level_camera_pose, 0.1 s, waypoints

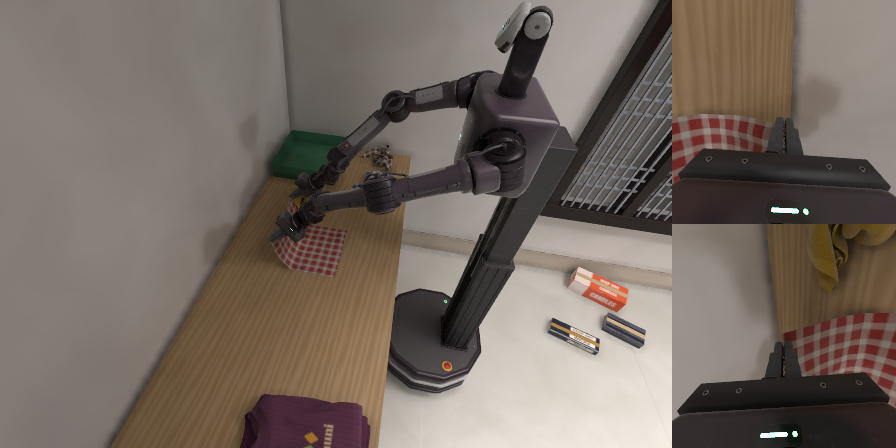R -163 962 1133, -72 67 15, 66 74 -14, 2. L -215 962 885, -75 66 0, -65 -73 21, 2. Base. Camera 1145, 2 70 71, 100 -2 0
R459740533428567515566574486002 L446740471425566500435427521002 B500500500

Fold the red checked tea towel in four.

R466741533432572514571569485000 L453741470429571499431431521000
